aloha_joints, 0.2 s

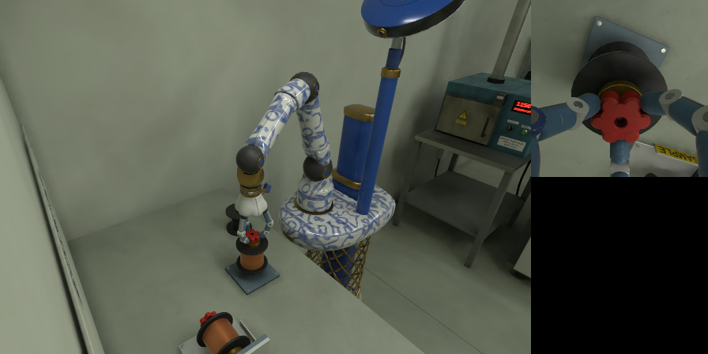R joints 4 14 23 106 -6 62 -60, 450 116 165, -2 0 -100, 14 99 0, 39, tips 0 -27 147, 25 14 147, -24 14 147. Torso joints 523. Base. Camera 888 740 796, -53 -69 -49, -80 61 2
[0.065, 0.244, 0.406, 1.857, -0.099, 1.078, -1.052, 0.28, 0.000, -0.027, 0.147, 0.025, 0.014, 0.147, -0.024, 0.014, 0.147, 0.523, 0.000, 0.000, 0.000]

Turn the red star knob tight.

[0.041, 0.242, 0.379, 1.856, -0.094, 1.077, -0.881, 0.25, 0.000, -0.023, 0.146, 0.023, 0.013, 0.146, -0.021, 0.012, 0.146, 0.523, 0.000, 0.000, 0.000]
